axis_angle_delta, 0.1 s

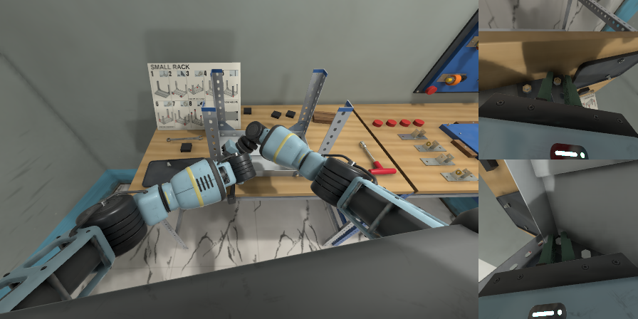R 579 -14 24, -12 71 -69, -12 -70 -70, 12. L 544 -4 23, 50 32 -81, 15 88 45, 21. Base. Head -10 49. Camera 140 -14 577, 65 -11 -75, -17 -99 0

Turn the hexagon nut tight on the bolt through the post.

right position: 0.0 0.1 -0.1; rotation: -0.23 0.80 0.56 0.1; gripper: 0.0
left position: 0.0 0.2 -0.2; rotation: -0.98 0.18 -0.02 20.9; gripper: 2.7
base: 0.0 0.0 0.0
head: -0.2 0.0
